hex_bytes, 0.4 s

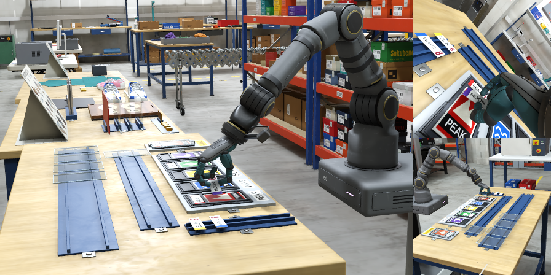R 7 392 1355, -1 100 1, -97 -1 -23, 9, tips 15 22 91, 15 52 92, 5 36 61. Base. Camera 423, 0 20 98, 100 2 0

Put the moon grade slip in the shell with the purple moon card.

37486D7F57FE7E1818E6F800800800800800800800800800800800800
